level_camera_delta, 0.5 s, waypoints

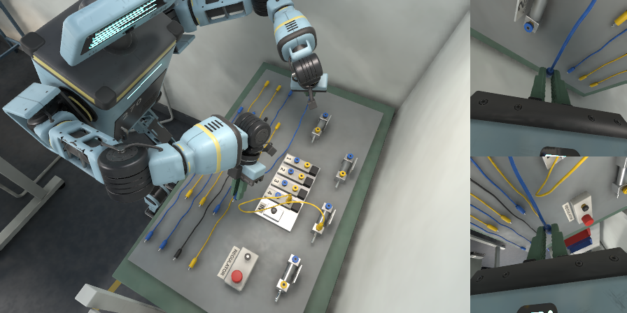R -5 781 349, -19 89 -42, 71 -18 -68, 11. L 254 782 733, 27 88 39, -95 19 23, 11. Base. Camera 939, -1 86 52, 100 1 0

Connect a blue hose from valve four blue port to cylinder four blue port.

R526481519529528450489 L491485377441466495489 B500500500
